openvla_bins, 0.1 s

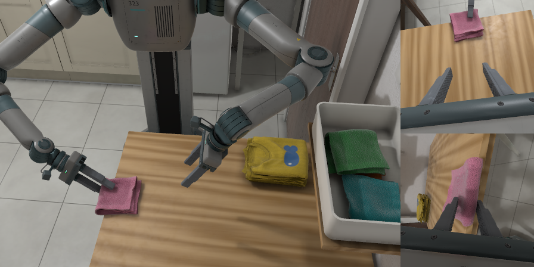R -319 193 1419, 83 53 15, -49 58 66, 42. L -38 118 1246, -49 56 67, 9 -73 67, 72. Base. Camera 1184, -1 -68 -74

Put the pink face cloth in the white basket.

128 127 127 128 128 128 65 128 128 128 128 128 128 143 128 128 128
